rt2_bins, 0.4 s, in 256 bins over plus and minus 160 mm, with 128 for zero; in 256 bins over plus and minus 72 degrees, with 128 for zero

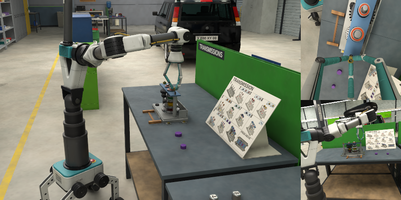R 305 -627 200, 0 0 -100, 70 -71 0, 12, tips 0 -12 198, 10 6 198, -11 7 198. Base. Camera -876 -1722 665, 64 70 -32, 74 -67 0

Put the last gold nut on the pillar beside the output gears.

0 130 129 121 128 128 158 255 128 128 128 128 128 128 128 128 128 128 128 128
